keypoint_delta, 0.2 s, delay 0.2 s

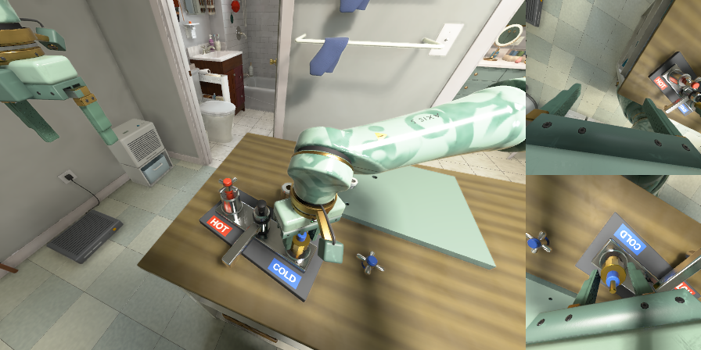R 79 352 178, 1 100 0, -95 1 -31, 49. L -339 168 284, 0 100 0, 100 0 -8, 110. Base. Camera 441, 0 69 73, 100 0 0

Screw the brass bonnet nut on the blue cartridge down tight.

R500500500495500512505500488 L500500500 B500500500
